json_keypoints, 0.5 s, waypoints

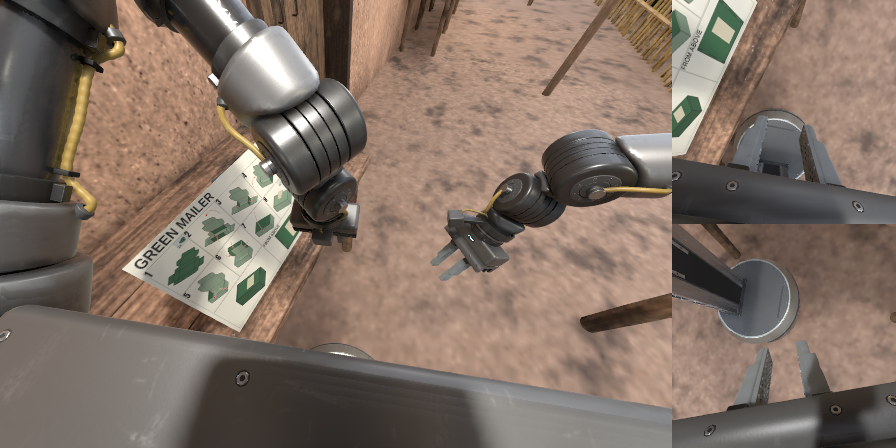R 363 -196 175, -23 36 -91, 93 37 -9, 28. L 371 59 245, 24 0 -97, 0 -100 0, 36. Base. Head 8 55. Camera 119 9 651, 57 8 -82, 14 -99 0
{"right": {"points": [390.5, -238.6, 283.6, 340.8, -204.4, 177.1, 385.0, -186.9, 172.8]}, "left": {"points": [341.8, 58.8, 360.9, 370.9, 30.7, 244.5, 370.9, 86.7, 244.5]}, "base": [0.0, 0.0, 0.000], "head": [0.141, 0.959]}

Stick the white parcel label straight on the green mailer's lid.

{"right": {"points": [393.1, -236.7, 283.4, 343.2, -202.6, 177.0, 387.4, -185.1, 172.5]}, "left": {"points": [343.5, 60.8, 360.1, 372.4, 32.6, 243.7, 372.4, 88.6, 243.6]}, "base": [0.1, 0.0, 0.184], "head": [0.138, 0.958]}
